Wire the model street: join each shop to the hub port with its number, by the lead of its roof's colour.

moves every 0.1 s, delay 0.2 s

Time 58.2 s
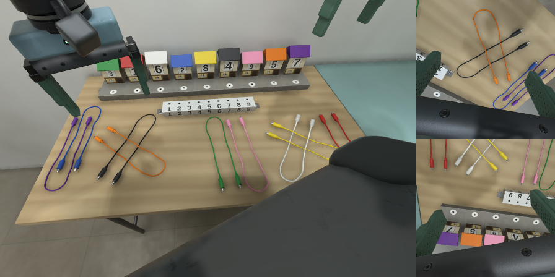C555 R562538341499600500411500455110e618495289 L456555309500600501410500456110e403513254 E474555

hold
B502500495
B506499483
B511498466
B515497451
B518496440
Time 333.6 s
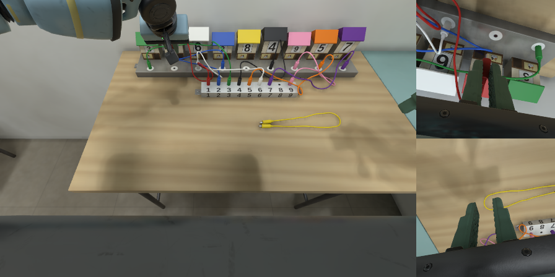C560 R596566305499600508400500491020e642527239 L471584378499581559400500498010e416521297 E500560

L500520503
L500506501
hold
hold
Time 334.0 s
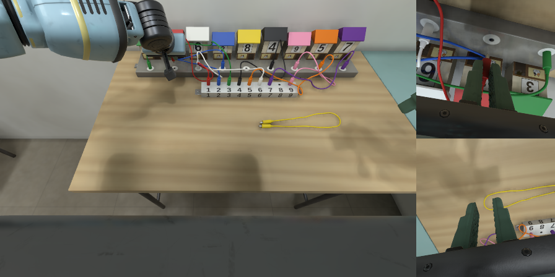C560 R596566305499600508400500491020e642528239 L470593382500577564400500500010e416527297 E500560

L499503500
L498507500
L498510499
L499510499
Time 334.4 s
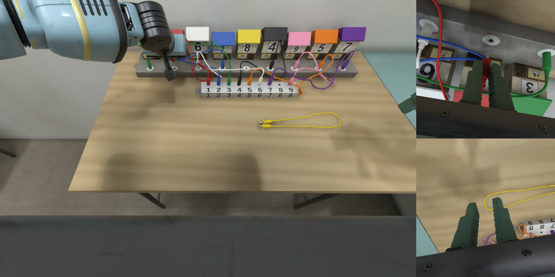C560 R596566305499600508400500491020e642528239 L469594382500577564400500500010e416528298 E500560

L500509500
L500508500
L500508500
L500507500
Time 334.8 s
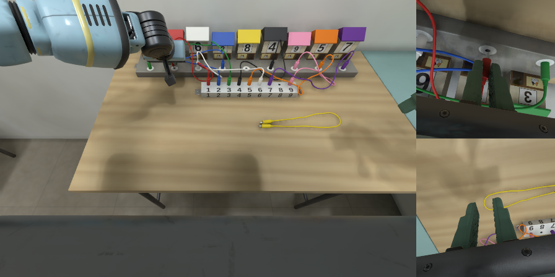C560 R596566305499600508400500491020e642528239 L469598382500577564400500500010e416530298 E500560

L500506500
hold
hold
L500510500
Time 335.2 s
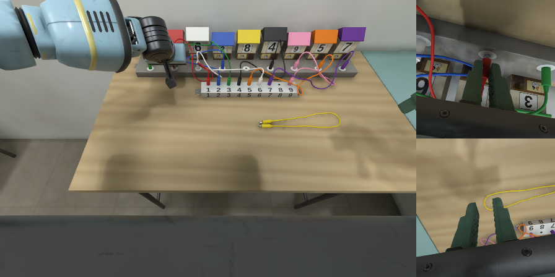C560 R596566305499600508400500491020e642528240 L469599382500576565400500500010e416531298 E500560

L500515500e504504501
L499518499
L499521499
L499521499
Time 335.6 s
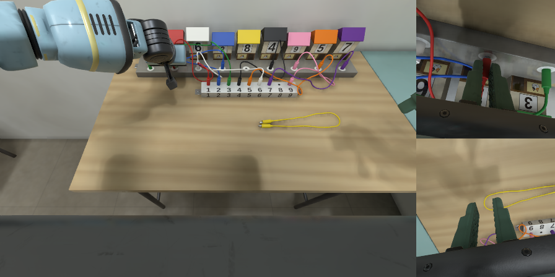C560 R596566305499600509400500491020e642528240 L469600383500575566400500500010e416531299 E500560

hold
L499513499
L499508499
L500503499
L500499499
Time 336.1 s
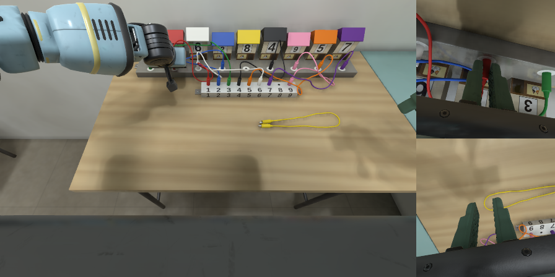C560 R596566305499600508400500491020e642528240 L469601383501575566400501500010e416532299 E500560

L500498499
hold
hold
L500500500500500500500
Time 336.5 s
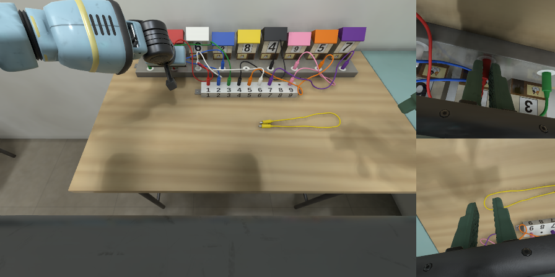C560 R596566305499600508400500491020e642528239 L469601382500577564400500500010e416531298 E500560

hold
hold
hold
L500500499500500500510
hold
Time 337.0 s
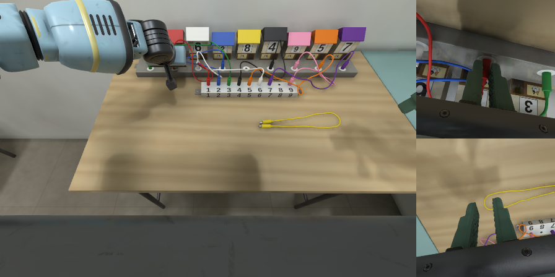C560 R596566305499600508400500491020e642528239 L469601382501577564400501500010e416532298 E500560

hold
hold
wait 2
R496503504496505500500 L499490489
R492506508493510500500 L499478478
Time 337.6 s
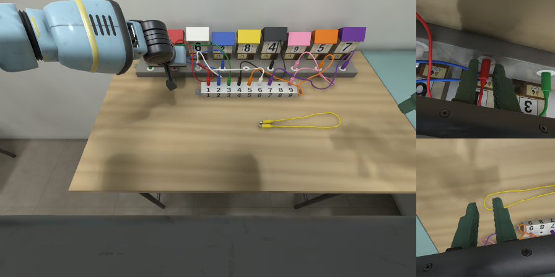C560 R596566305499600508400500491020e642528239 L469601382501577564400501500020e416531298 E500560

R489508510491513500500 L499467474
R488509510489514500500 L499461473e484471490
R487508511489514501500 L495458473498500501500e484469488
R487508511489515502500 L488462472496500501500e478472484
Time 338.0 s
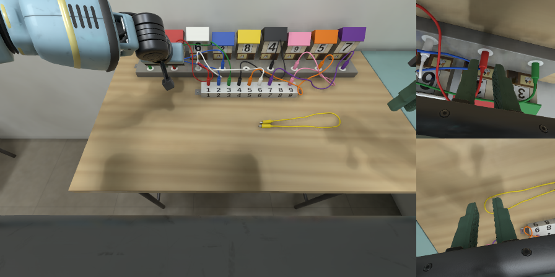C560 R593569308500600497400500507020e638525250 L469590373501577564400501500020e408522294 E500560

R487509510490515502500 L476473470493500500500e469480480
R486509511490515503500 L467484467491501500500e463488477
R486508511490515504500 L462491465490501500500e461492474
R486508511490514504500 L461494464489501500500e461496472
